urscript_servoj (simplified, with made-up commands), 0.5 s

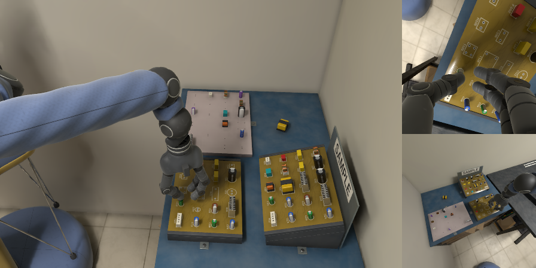R joints 44 129 -52 125 -69 18 128, 306 -755 63, 7 -3 -100, 88 -47 8, 14, tips 0 -19 177, 15 18 178, -15 17 178. Torso joints 548. Base. Camera -195 -1270 928, 55 50 -67, 68 -73 0
servoj([0.7637, 2.2445, -0.9074, 2.1812, -1.2030, 0.3146, 2.2388])
rq_move(232)
set_thumb([0.000, -0.019, 0.177])
set_index([0.015, 0.018, 0.178])
set_middle([-0.015, 0.017, 0.178])
set_torso([0.548])
set_base([0.000, 0.000, 0.0000])

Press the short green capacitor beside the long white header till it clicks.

servoj([0.7640, 2.2366, -0.9150, 2.1829, -1.1990, 0.2996, 2.2694])
set_thumb([0.000, -0.019, 0.176])
set_base([0.000, 0.000, 0.0006])
